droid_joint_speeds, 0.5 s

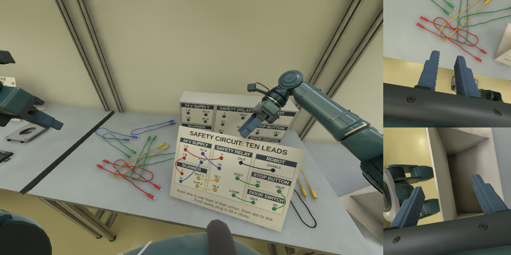R joints 74 27 -58 65 110 -102 -34, 512 -105 273, -37 57 -73, 86 -10 -50, 70. L joints 145 102 -109 128 92 -102 27, 338 420 372, 44 0 -90, -1 -100 0, 24. Torso joints 500. Base. Head 9 39. Camera 114 14 590, 77 13 -62, 16 -99 0

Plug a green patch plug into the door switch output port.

[-0.01, -0.01, -0.01, 0.02, -0.01, 0.02, 0.02, 0.36, 0.00, 0.00, 0.00, 0.00, 0.00, 0.00, 0.00, 0.79, 0.000, 0.000, 0.000, 0.000, 0.00, 0.00]
